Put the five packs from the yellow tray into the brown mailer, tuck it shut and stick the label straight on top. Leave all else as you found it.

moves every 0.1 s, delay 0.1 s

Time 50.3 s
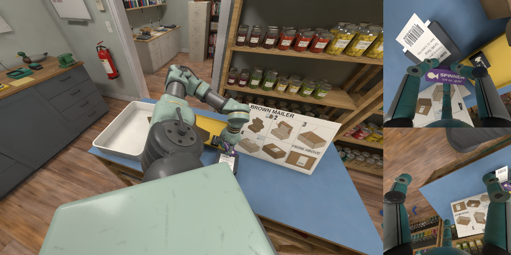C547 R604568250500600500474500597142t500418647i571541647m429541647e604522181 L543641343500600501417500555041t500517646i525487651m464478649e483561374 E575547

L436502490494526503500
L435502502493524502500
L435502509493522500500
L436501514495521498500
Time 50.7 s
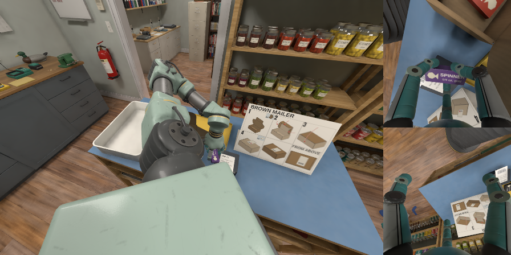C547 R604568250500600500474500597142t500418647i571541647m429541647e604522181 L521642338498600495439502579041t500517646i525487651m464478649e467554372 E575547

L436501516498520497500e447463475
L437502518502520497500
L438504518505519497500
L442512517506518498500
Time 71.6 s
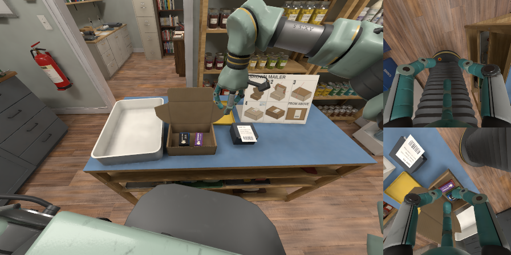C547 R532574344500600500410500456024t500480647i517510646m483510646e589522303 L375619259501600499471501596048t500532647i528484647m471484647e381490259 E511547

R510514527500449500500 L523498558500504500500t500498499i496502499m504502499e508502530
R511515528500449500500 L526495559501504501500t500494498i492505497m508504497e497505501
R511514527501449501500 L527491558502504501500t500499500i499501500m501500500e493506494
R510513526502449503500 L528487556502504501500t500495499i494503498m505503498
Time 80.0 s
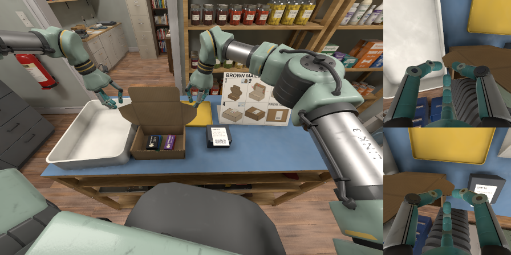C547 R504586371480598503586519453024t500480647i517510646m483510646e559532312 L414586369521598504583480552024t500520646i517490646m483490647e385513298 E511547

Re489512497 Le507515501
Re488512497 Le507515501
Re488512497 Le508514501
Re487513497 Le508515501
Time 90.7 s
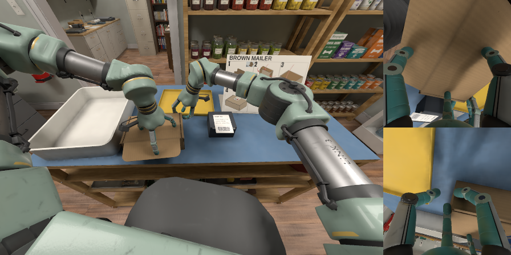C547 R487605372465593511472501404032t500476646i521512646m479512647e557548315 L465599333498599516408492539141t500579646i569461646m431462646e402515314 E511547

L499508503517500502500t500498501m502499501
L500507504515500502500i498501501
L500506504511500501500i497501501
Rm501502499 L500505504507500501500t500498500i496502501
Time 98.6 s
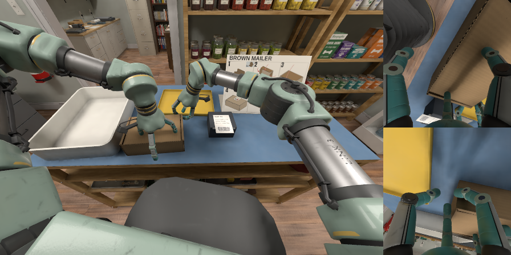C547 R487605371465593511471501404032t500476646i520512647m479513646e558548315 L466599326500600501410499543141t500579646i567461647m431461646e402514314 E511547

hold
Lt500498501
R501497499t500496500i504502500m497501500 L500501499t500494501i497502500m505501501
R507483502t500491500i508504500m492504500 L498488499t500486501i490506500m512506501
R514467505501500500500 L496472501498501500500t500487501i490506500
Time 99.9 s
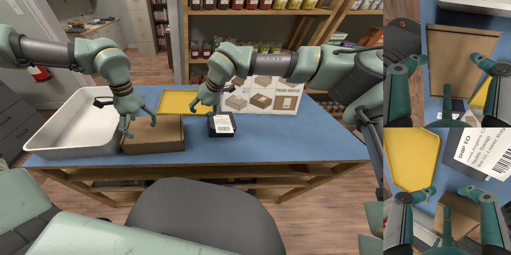C547 R513587357483592536481533407049t500467646i528516647m472517646e584528306 L447589336501600500439501579085t500556647i541476647m458476647e388513302 E511547

R549493453520495484500 L462499519501528501500t500492500i489506500m510506500
R548497453520495483500 L461499520501528500500t500491500i489506500m511506500e487509491
R538507462516496487500 L461499520500528501500t500489500i489506500m511506500e489509493
R525519475509497492500 L462499520500527501500t500488500i489507500m511506500
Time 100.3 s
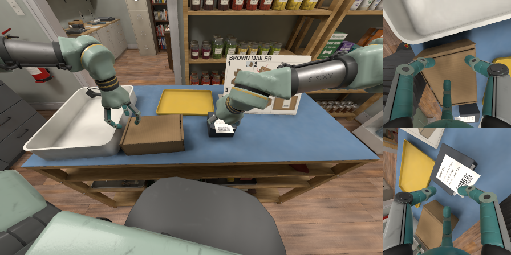C547 R531585341497581558496558418050t500467646i528516647m472517646e597517296 L433589344501600500469500595060t500546647i529483647m470483647e382516298 E511547

R512529489 L471499515500521501500t500488500i489507500m511507500
R505534496 L485499508t500487500i489506500m511507500
R502535498 L496499502t500487499i494503499m506503499
R501534498 L501498499501501500500t500487499i496502499m505503499
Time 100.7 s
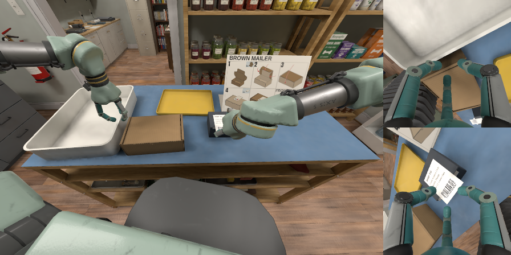C547 R535595337500579562500562421050t500467646i528516647m472517646e600520296 L423590349500600499491501600031t500530647i517490647m482490647e380518295 E511547

R501525498 Lt500489500i497502499
R500513498 L501498498t500489495i483510491m517510491
Lt500497500i499501500m501501500
Lt500495498i495503497m505503497
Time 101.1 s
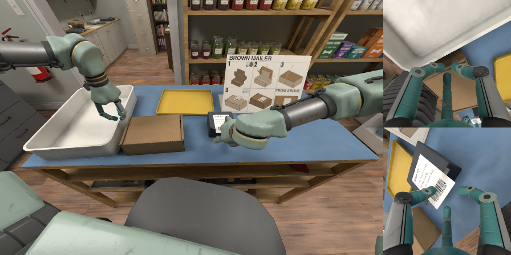C547 R535603337500579562500562421050t500467646i528516647m472517646e599528299 L423590349500600500492500600006t500516644i507496643m492495643e379518295 E511547

Lt500505503i507495504m494496504
R501499499 Lt500501501i501499501m500500501
Lt500494497i492504496m509505496
Lt500500501i502499501m498499501
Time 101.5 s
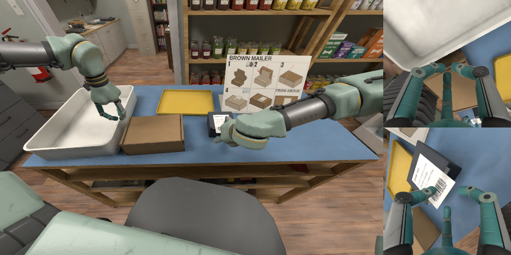C547 R535603337500579562500562421050t500467646i528516647m472517646e599528299 L423590349500600500492500600012t500517646i510494645m489494645e379518295 E511547

R501499500 L501498498t500500501i505497502m495497502
Li507496503
hold
L501498499
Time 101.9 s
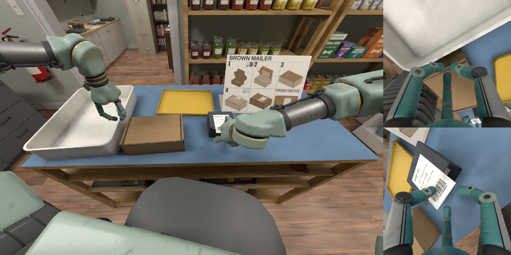C547 R535604337500579562500562421050t500467646i528516647m472517646e599528299 L424590349500600500492500600014t500516646i513493646m487493646e379518295 E511547

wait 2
R500499509t500504500i496498500m504498500
R500500518
R500500518t500504500i496498500m504498500
R500499509t500504500i496497500m504498500
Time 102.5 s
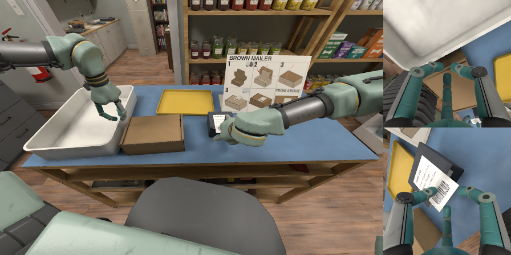C547 R535604340500579562500562421044t500470646i526515647m474515646e599528300 L424589349500600500492500600016t500516646i514492646m486492647e379518295 E511547

R500496501t500504500i496497500m504498500
R500493497t500504500i496497500m504498500
R501491496t500504500i496498500m504497500e498492498
R501490496t500504500i495498500m504497500e500491497
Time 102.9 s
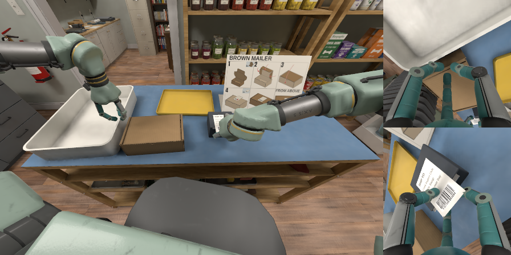C547 R535603343500579562500562421034t500475646i522512647m478513646e599529299 L424589349500600500492500600016t500516646i514492646m486492647e379518295 E511547

R501490497t500504500i495498500m504497500
R500491498t500504500i496498500m504498500
R501492499t500504500i496497500m504498500
R501494499t500504500i496497500m504498500
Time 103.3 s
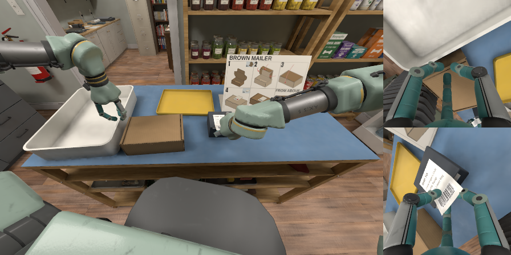C547 R535600342500579562500562421024t500479646i517510647m482510646e599525298 L424589349500600500492500600016t500516646i514492646m486492647e379518295 E511547

R501496498t500504500i496497500m504498500
Rt500504500i495497500m504498500
R501499497t500504500i495497500m504498500
Rt500504500i495497500m504497500
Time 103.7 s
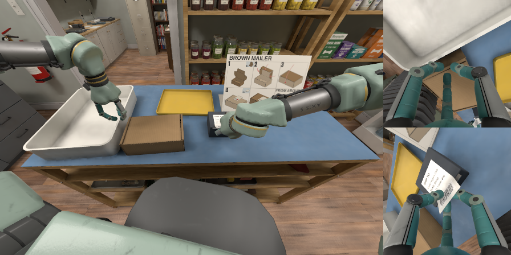C547 R535599342500579562500562421014t500484646i512507647m487508647e599524298 L424589349500600500492500600016t500516646i514492646m486492647e379518295 E511547

R501500498t500504500i495497499m504497500
Rt500504500i495497499m504497500
Rt500504500i495498500m505497500
R500497499t500499500m505498500
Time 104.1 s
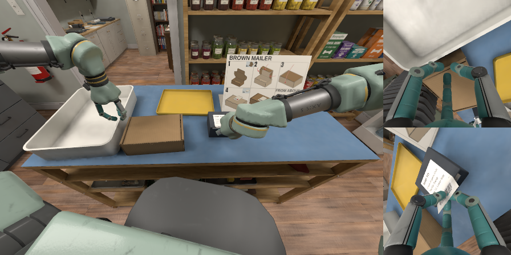C547 R535599342500579562500562421004t500489647i507504647m491505647e599524298 L424589349500600500492500600016t500516646i514492646m486492647e379518295 E511547

R500490500t500502499i497498498m503499498
R500480501t500506497i492495494m507496495
R501470504t500510495i488493491m512493491
R501463506t500511494i486492490m513493491
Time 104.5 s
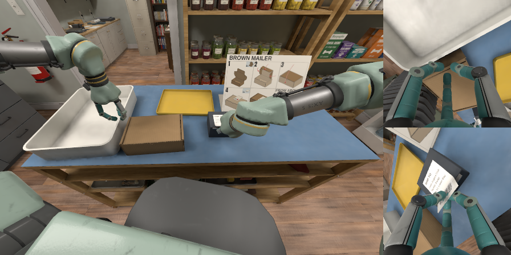C547 R535596342500579562500562421001t500489646i506503647m493504647e599523297 L424589349500600500492500600016t500516646i514492646m486492647e379518295 E511547

R501459509
R500457509
R500454506e499474486
R499450502
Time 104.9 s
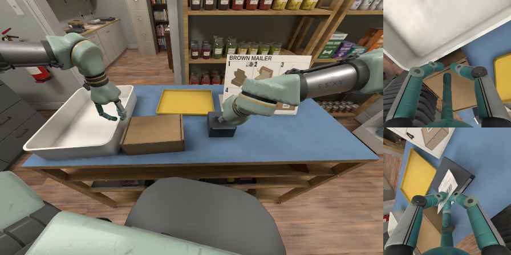C547 R535583345500579562500562421000t500491646i505503646m494503646e600515293 L424589349500600500492500600016t500516646i514492646m486492647e379518295 E511547

R489452498
R477460497
R459476498500499500500
R446491499500498500500
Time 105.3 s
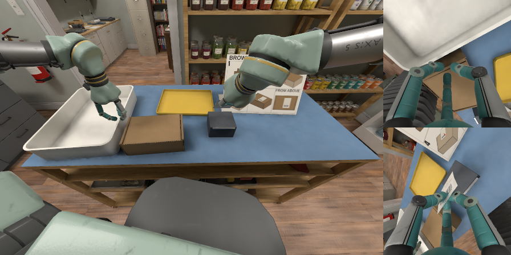C547 R531566345500579562500562421000t500491646i505503646m494503646e597505289 L424589349500600500492500600016t500516646i514492646m486492647e379518295 E511547

R438501499500498500500
R435503499500498500500
R436502498500498500500
R436501498
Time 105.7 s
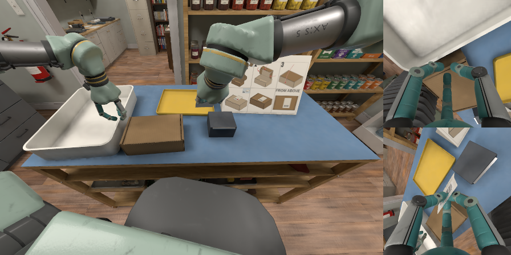C547 R511565346499579561502561421000t500491646i505503646m494503646e579503296 L424589349500600500492500600016t500516646i514492646m486492647e380517295 E511547

R437501498501497500500
R437502498
R436502498501497501500
R436502498500498501500
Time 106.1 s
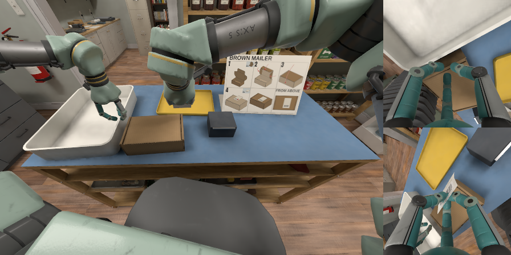C547 R488566345498579561504561421000t500491646i505503646m494503646e557503301 L424589349500600500492500600016t500516646i514492646m486492647e380517295 E511547

R436501498500497501500
R440501498
R459501498
R481500499
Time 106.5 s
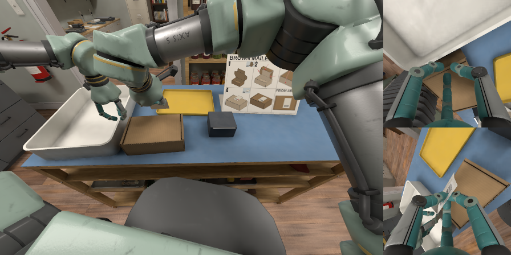C547 R465567345496579561506561421000t500491646i505503646m494503646e536506301 L424589349500600500492500600016t500516646i514492646m486492647e380517295 E511547

hold
hold
hold
R501517497501499500500
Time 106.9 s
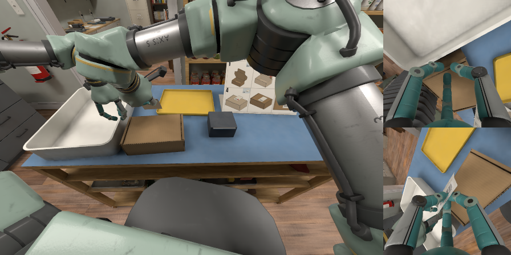C547 R460567345495579561506561421000t500491646i505503646m494503646e531508300 L424589349500600500492500600016t500516646i514492646m486492647e380517295 E511547

R501533495
R501537493
R502525492
R502517486
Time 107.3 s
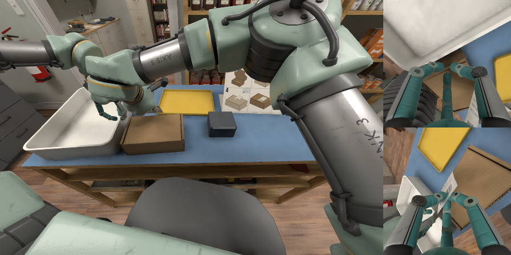C547 R460576344495579562507562422000t500491646i505503646m494503646e531512303 L424589349500600500492500600016t500516646i514492646m486492647e380517295 E511547

R503518480 L505498498
R503522477 L523500500
R502525479 L543502502
R502527483 L559503503
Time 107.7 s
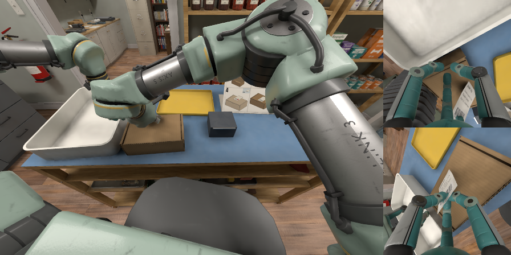C547 R460583339495578562507562422000t500491646i505503646m494503646e530514304 L426589349500600500491500600016t500516646i514492646m486492647e381517296 E511547

R503527487e492512503 L564503504e540493535
R502523491 L564505503e542496535
R501517494 L559507503e541500533
R500509497 L543510501e531503525
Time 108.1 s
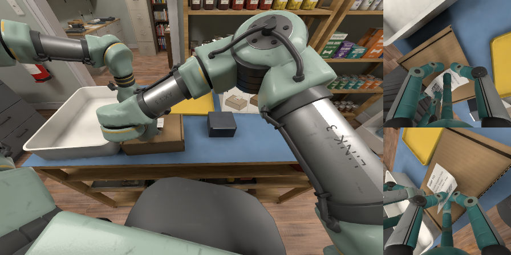C547 R460593334495579562507562422000t500491646i505503646m494503646e527518304 L447591351500600500492500600016t500516646i514492646m486492647e395513308 E511547

L525513500e518507516
L509516499e507510510
L503516499e503511507
L501510499e501508505
